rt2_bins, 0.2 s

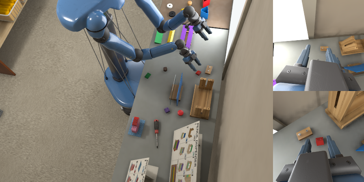R 631 84 79, 71 -11 -70, -15 -99 1, 50. L 631 217 296, 68 0 -73, 0 -100 0, 50. Base. Camera 944 -916 1779, -32 32 -89, 85 51 -13

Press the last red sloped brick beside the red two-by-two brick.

0 129 129 120 128 128 128 118 128 128 128 128 128 128 119 128 128 128
